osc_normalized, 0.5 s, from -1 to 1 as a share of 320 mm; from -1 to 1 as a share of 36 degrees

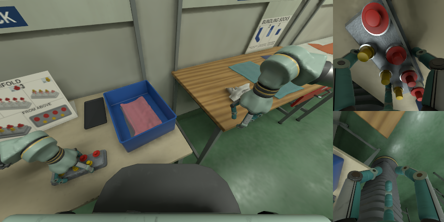R 395 -303 218, 0 1 -100, -85 -52 0, 35, tips 0 -25 147, 22 13 147, -22 13 146. L 265 407 24, 0 0 -100, 93 37 0, 109, tips 0 65 146, 52 -30 146, -54 -31 147. Base. Head 0 48. Camera 103 1 604, 67 0 -75, 0 -100 0

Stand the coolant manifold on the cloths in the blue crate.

[0.000, 0.000, 0.000, 0.000, 0.000, 0.000, 0.50, 0.000, 0.000, 0.000, 0.000, 0.000, 0.000, 0.000, 0.000, 0.000, 0.000, 0.000, 0.000, 0.000, 0.000, 0.000, -0.38, 0.000, -0.009, 0.000, -0.019, 0.011, 0.002, -0.004, 0.001, 0.000, 0.000, 0.000, 0.000, 0.000, 0.000]
